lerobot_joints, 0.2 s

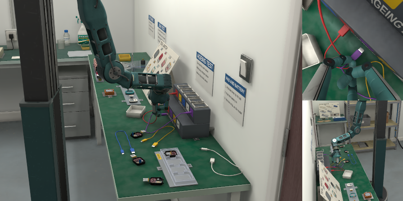R joints -28 7 71 57 -72 74, 358 286 46, 8 30 -95, 42 -88 -24, 7, tips 0 -10 149, -18 -11 98, -3 2 148. Torso joints 836. Base. Camera 294 -1477 775, 1 94 -35, 100 -1 1
{"j1.pos": -28.3, "j2.pos": 7.4, "j3.pos": 70.8, "j4.pos": 56.7, "j5.pos": -72.1, "j6.pos": 74.0, "grip.pos": 5, "thumb_x.pos": 0.0, "thumb_y.pos": -10.2, "thumb_z.pos": 148.7, "index_x.pos": -18.4, "index_y.pos": -10.6, "index_z.pos": 98.5, "middle_x.pos": -3.0, "middle_y.pos": 1.8, "middle_z.pos": 147.6, "t1.pos": 835.6, "forward.pos": 0.0, "left.pos": 0.0, "turn_left.pos": 0.0}

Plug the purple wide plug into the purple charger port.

{"j1.pos": -26.2, "j2.pos": 8.1, "j3.pos": 68.2, "j4.pos": 60.4, "j5.pos": -72.8, "j6.pos": 70.0, "grip.pos": 6, "thumb_x.pos": 0.0, "thumb_y.pos": -3.7, "thumb_z.pos": 145.7, "index_x.pos": -18.6, "index_y.pos": -10.8, "index_z.pos": 99.2, "middle_x.pos": 10.5, "middle_y.pos": -6.0, "middle_z.pos": 136.7, "t1.pos": 835.6, "forward.pos": 0.1, "left.pos": 0.0, "turn_left.pos": 0.0}
